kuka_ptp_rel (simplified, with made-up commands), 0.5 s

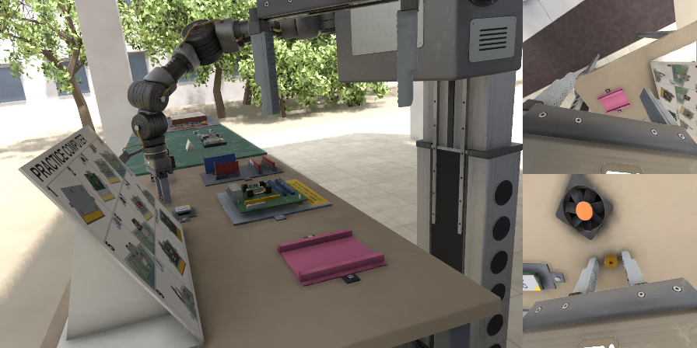R joints 87 35 -126 67 -55 12 -61, 583 -409 16, -2 -1 -100, 12 -99 1, 40. L joints 127 44 -126 103 -75 23 7, 510 371 304, 0 0 -100, 69 -73 0, 110. Torso joints 778. Base. Camera 704 663 334, -36 -90 -26, -91 40 -11

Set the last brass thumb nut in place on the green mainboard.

R: PTP_REL {A1 -0.11, A2 -0.19, A3 0.46, A4 -0.35, A5 -0.53, A6 0.08, A7 -0.46}
L: PTP_REL {A1 -0.01, A2 0.03, A3 -0.02, A4 -0.06, A5 -0.01, A6 0.01, A7 -0.09}
